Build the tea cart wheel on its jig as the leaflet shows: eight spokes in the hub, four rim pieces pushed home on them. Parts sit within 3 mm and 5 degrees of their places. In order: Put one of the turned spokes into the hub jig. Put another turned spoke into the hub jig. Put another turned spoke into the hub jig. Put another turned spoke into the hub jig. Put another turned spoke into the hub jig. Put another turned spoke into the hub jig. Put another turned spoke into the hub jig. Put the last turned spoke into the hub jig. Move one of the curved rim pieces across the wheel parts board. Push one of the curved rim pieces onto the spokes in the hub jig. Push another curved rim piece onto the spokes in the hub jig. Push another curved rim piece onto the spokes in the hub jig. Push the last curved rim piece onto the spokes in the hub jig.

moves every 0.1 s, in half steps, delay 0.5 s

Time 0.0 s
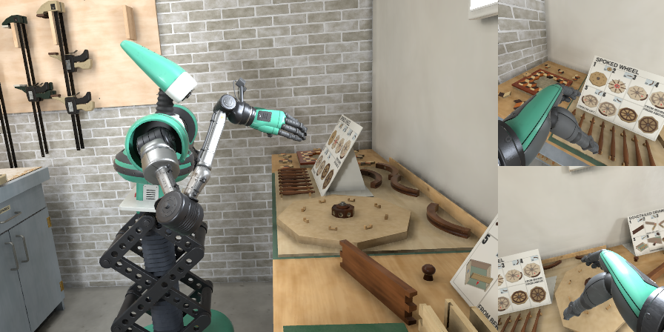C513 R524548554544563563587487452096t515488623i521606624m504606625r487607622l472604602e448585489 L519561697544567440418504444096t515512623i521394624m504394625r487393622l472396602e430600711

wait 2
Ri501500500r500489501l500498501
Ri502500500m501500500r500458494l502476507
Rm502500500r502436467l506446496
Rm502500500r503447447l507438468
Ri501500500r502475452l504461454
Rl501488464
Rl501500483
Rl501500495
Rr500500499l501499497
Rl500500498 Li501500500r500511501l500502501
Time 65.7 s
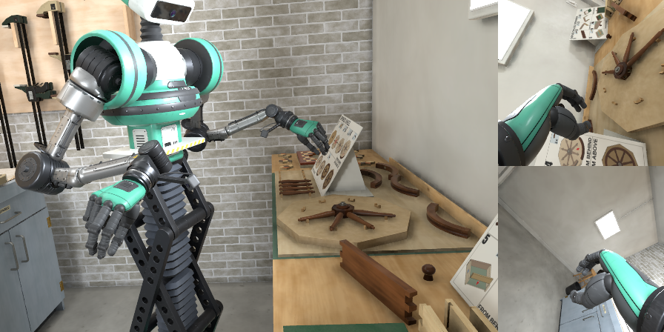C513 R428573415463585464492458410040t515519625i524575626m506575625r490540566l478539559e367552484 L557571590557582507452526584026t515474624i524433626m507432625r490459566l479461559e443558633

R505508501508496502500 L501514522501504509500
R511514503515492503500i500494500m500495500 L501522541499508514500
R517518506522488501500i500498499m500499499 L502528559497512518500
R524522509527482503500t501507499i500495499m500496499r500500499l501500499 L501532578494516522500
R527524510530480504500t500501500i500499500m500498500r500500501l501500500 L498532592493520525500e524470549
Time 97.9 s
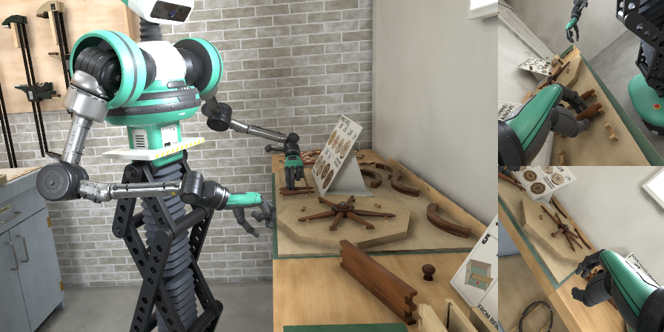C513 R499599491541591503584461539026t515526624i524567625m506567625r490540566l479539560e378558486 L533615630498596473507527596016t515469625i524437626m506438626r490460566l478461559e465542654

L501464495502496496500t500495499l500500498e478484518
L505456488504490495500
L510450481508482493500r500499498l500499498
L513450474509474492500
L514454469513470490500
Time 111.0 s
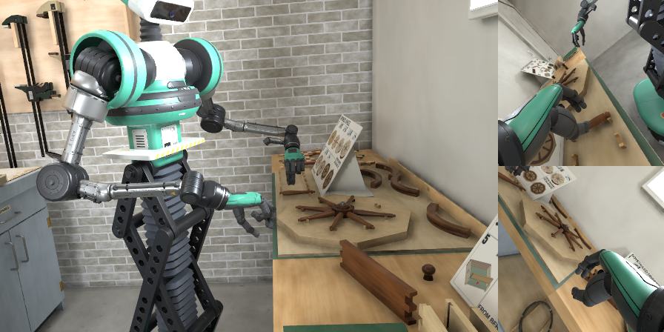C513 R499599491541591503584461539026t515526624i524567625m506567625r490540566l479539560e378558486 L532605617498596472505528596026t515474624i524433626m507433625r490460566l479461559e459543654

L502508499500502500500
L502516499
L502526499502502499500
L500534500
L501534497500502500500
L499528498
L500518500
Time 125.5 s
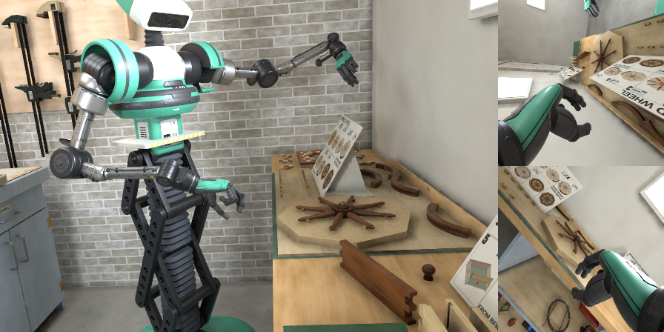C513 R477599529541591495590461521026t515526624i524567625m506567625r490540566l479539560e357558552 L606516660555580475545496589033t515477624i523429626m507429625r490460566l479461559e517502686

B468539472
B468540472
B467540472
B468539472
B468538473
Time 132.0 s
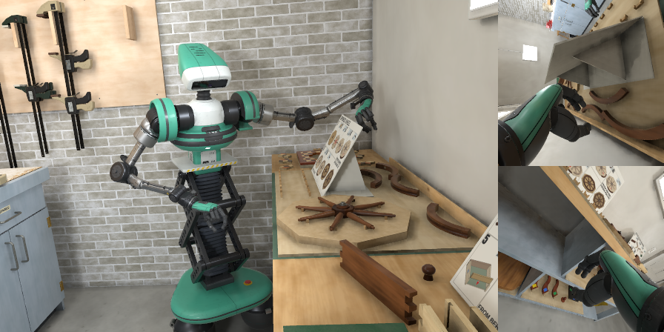C513 R457655630533592478590462479026t515526624i524567625m506567625r490540566l479539560e348605685 L631573689538580454580497560033t515477624i523429626m507429625r490460566l479461559e565566748

R500546500e496538489 L500544500e504558491
R500542500e496538489 L498542501e504558491
R500536500e494538490 L498536501e507554492
R499528498499500498500e493536492 L498528501e507548492
R501518497e495524491 L498518501499500498500e505534493
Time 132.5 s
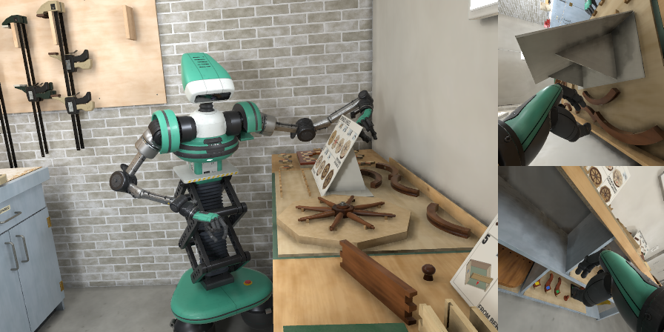C513 R457666630534592478590462479026t515526624i524567625m506567625r490540566l479539560e347615682 L631584689538580453580497560033t515477624i523429626m507429625r490460566l479461559e566580746

R502508499e497510490 Le501520495
Re498500492 L499500503
hold
R500502500 L500502500
hold
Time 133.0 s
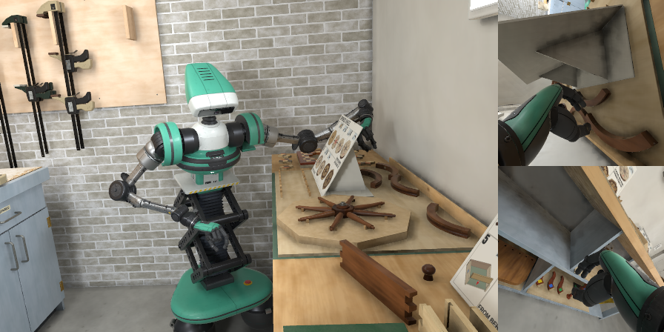C513 R457675629534591478590461479026t515526624i524567625m506567625r490540566l479539560e345624680 L631593689538580454580497560033t515477624i523429626m507429625r490460566l479461559e567593744

hold
L499506494500504500500
L498510485501508502500e501490502
L498514473501514502500e504478502
L495520464501518502500e507472500
L493526456501522502500e509474488
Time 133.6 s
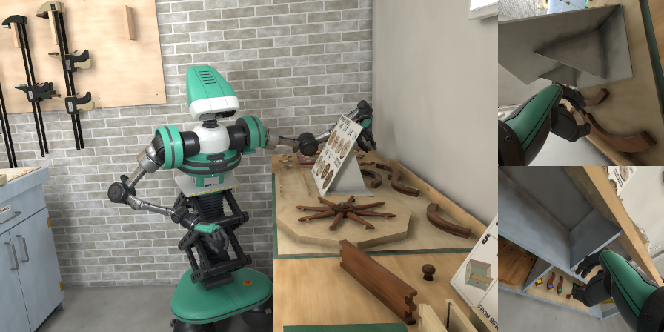C513 R457676629534591478590461479026t515526624i524567625m506567625r490540566l479539560e345624679 L631593689538580453580496560033t515477624i523429626m507429625r490460566l479461559e567594744

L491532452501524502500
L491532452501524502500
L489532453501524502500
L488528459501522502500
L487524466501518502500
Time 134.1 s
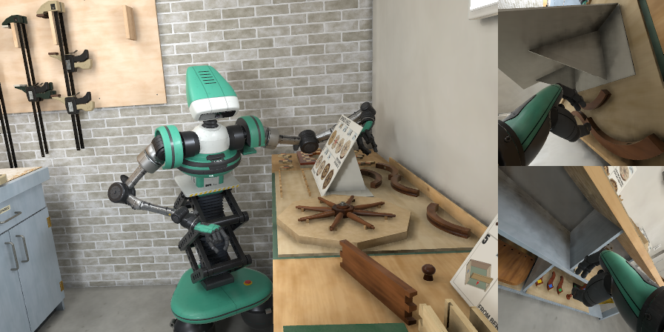C513 R457676629534591478590461479026t515526624i524567625m506567625r490540566l479539560e345624679 L630596684533580450585497552033t515477624i523429626m507429625r490460566l479461559e568590744

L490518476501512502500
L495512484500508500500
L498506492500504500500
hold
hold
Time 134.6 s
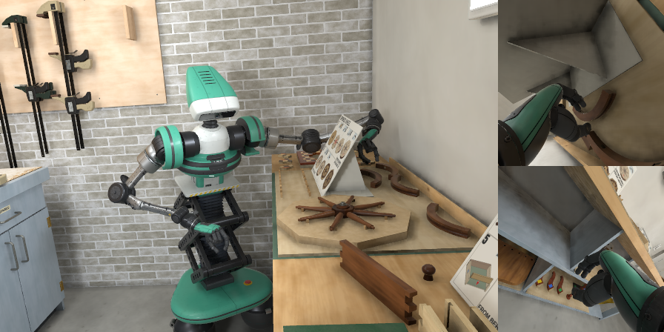C513 R457676629534591478590461479026t515526624i524567625m506567625r490540566l479539560e345624679 L627603672521581446594498533033t515477624i523429626m507429625r490460566l479461559e570588733

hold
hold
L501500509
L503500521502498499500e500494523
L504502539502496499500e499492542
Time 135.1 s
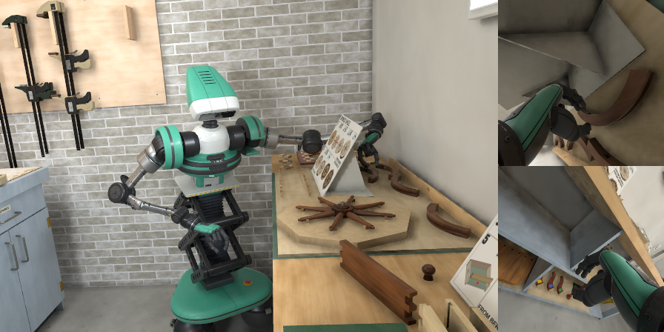C513 R457676629534591478590461479026t515526624i524567625m506567625r490540566l479539560e345624679 L626606668517582445596498526033t515477624i523429626m507429625r490460566l479461559e570588728

L505504553502496499500e495494551
L506510559502496499500
L506514554503496498500
L503520540
L501526525502498499500
L500530512
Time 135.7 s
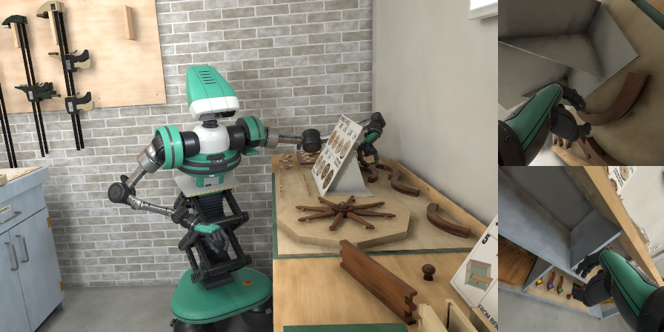C513 R457676629534591478590461479026t515526624i524567625m506567625r490540566l479539560e345624679 L626606673518582446596498528033t515477624i523429626m507429625r490460566l479461559e570587733

L500528504
L500522500
L500514500
hold
hold
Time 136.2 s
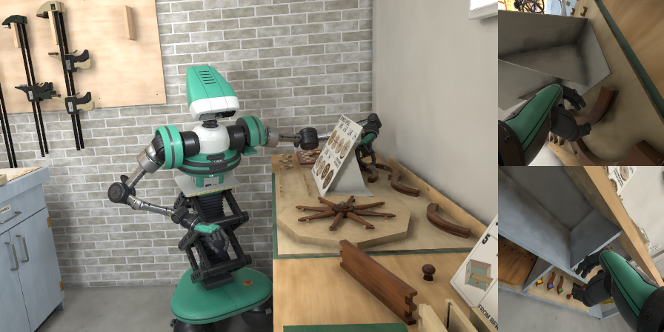C513 R457676629534591478590461479026t515526624i524567625m506567625r490540566l479539560e345624679 L628612685521583448595496531033t515477624i523429626m507429625r490460566l479461559e568588744

hold
hold
hold
L504504502499506503500t500494500i500506500m500505500
L505504501499514503500t500489500m500510500
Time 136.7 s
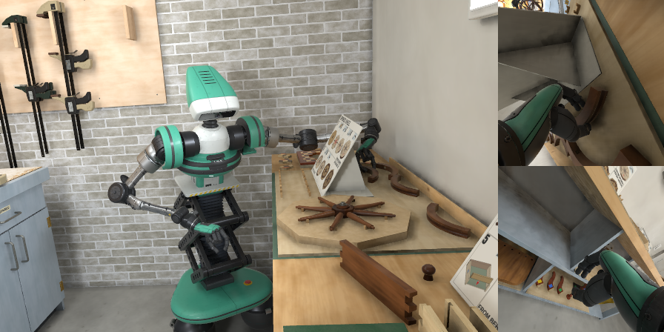C513 R457676629534591478590461479026t515526624i524567625m506567625r490540566l479539560e345624679 L628616685521583448595496531033t515478624i523429626m507429625r490460566l479461559e568589745

L504502500m500507500
Lt500502500i501506500m500505500
L500496500t500496499i500503499m499503499
L501490502t501485495i499508498m499508497r500500498l500499499
L501478502t503472490i498510496m499511495r500500497l501500497
L503468505500496500500
L506460510500486500500t502481494i499508497m500509496r500500497l501499497
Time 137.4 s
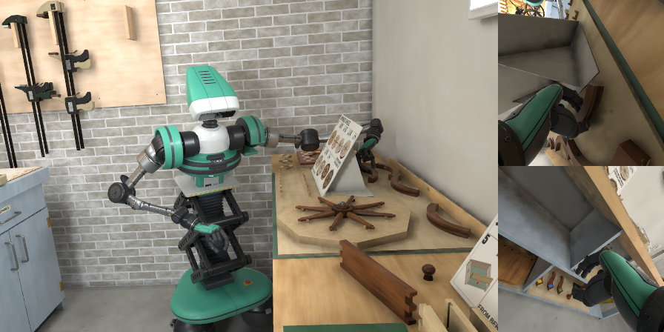C513 R457676629534591478590461479026t515526624i524567625m506567625r490540566l479539560e345624679 L628616685516583446597497525021t515471625i523434626m507436626r490460566l479461559e569588740

L508456518500478500500r500500497l501499497e496480537
L512454525500470500500t502479493i499510497m499511495
L512456525500468500500t502476491i499511496m499512494r500500497l500500498
L511464519498474501500t503474490i498513496m499514494l500500498
L507476512498484501500r500499497
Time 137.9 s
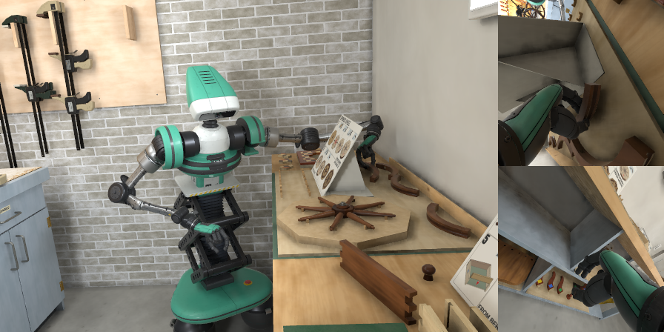C513 R457676629534591478590461479026t515526624i524567625m506567625r490540566l479539560e345624679 L629610686518583447596497529018t515469624i523436625m506437625r490460563l479461556e570586741

L503488505499492498500l500499498
L501496502i499513496
hold
Lr500499499l500499499
hold
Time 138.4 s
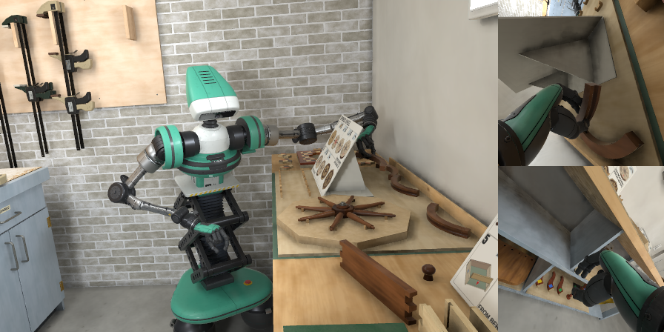C513 R457676629534591478590461479026t515526624i524567625m506567625r490540566l479539560e345624679 L632601691529583453587498550018t515469624i523436625m506437625r490460559l479460553e568581751

hold
Lm499514493r499499499
hold
hold
R500496500 L500496500
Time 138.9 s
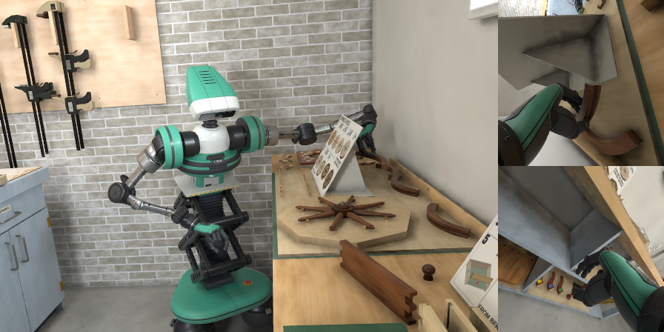C513 R457676629534591478590461479026t515526624i524567625m506567625r490540566l479539560e345624679 L632600692531583453586497551018t515469624i524436625m506437625r490458556l478459551e567582751

R500486500e497486495 L498486501e499490498
R500474500497500499500e495474491 L499474503498500501500e498482497
R499464498e495460491 L499462503e499470494
R498458501e497456490 L499456503e498464492
R500446500e495450491 L498446501499500498500e498460489
R500444500e495450491 L498444501e499458487
R499450498e496452493 L500450500e497456488
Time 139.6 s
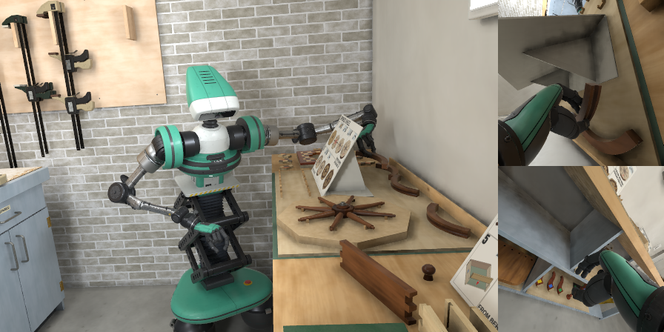C513 R458674629534591478590461479026t515526624i524567625m506567625r490540566l479539560e344621678 L632598692530583453586497551018t515469624i524436625m506437625r490458556l478458551e567580751

R500456500e497454495 L500456500e497456490
R500458500e498456497 L499458498e498456492
R500456500e498454497 L500456500e497454490
R500456500e498452497 L500454500e497452490
R500454500e498452497 L500454500e496450493
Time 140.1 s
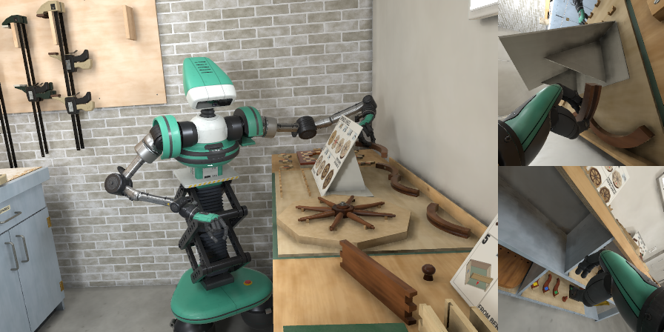C513 R458661629535591476590461480026t515526624i524567625m506567625r490540566l479539560e343609676 L632585692531582452586497551018t515469624i524436625m506437625r490458556l478458551e567570748

R498458501e498454497 L500458500e496450493
R499458503e498454497 L499458498e496452493
R500456500e498454497 L499456498e496450493
R499456498e500452496 L500456500e496448493
R500454500e498452497 L500454500e497446490
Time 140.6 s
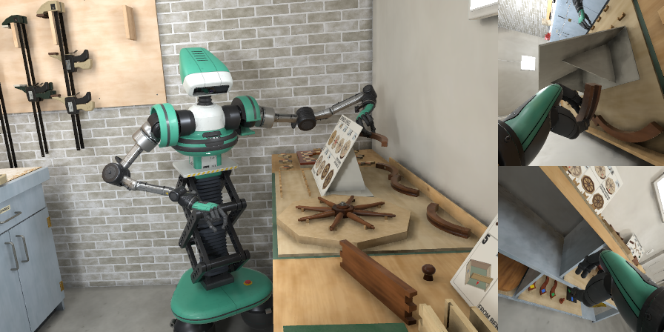C513 R458651629535591477590461480026t515526624i524567625m506567625r490540566l479539560e343600675 L632575692531582452586497551018t515469624i524436625m506437625r490458556l478458551e566560746

R500456500e498452497 L500456500e498448492
R498458501e498452497 L499458498501500502500e496448493
R498456501e498452497 L499456498e498448492
R500456500e500454496 L500456500e496450493
R500460500e500454496 L500460500e496452493
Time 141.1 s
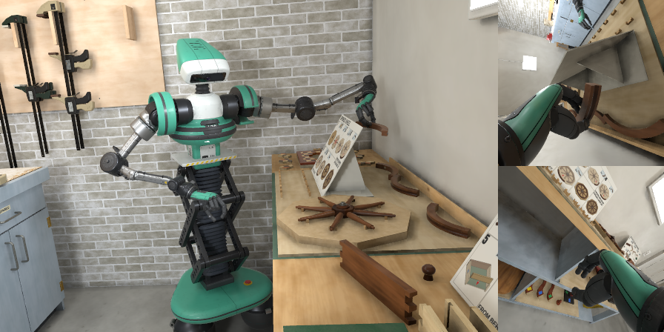C513 R457640629534591477590461480026t515526624i524567625m506567625r490540566l479539560e343588674 L632564692531582452586497551018t515469624i524436625m506437625r490458556l478458551e565547744

R501464502e500454496 L500464500e497454495
R498470501e502456496 L500470500e496456498
R498480501e502468496 L499480498502500499500e498470497
Re500484496 Le499488494
R500500500503500501500
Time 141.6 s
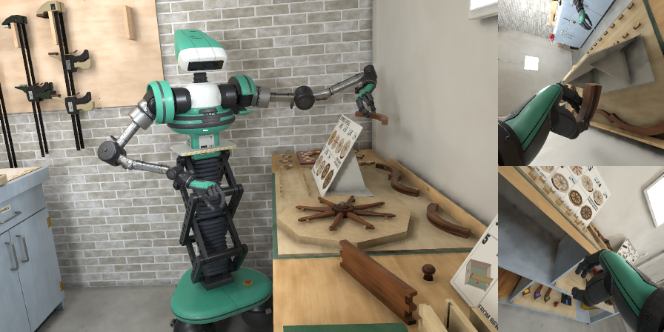C513 R457628629535591477590461480026t515526624i524567625m506567625r490540566l479539560e343575673 L632553692530583453586498551018t515469624i524436625m506437625r490458556l478458551e564534742

hold
R500496500500500500500
L501496502
L500496500
L493492492498498501500
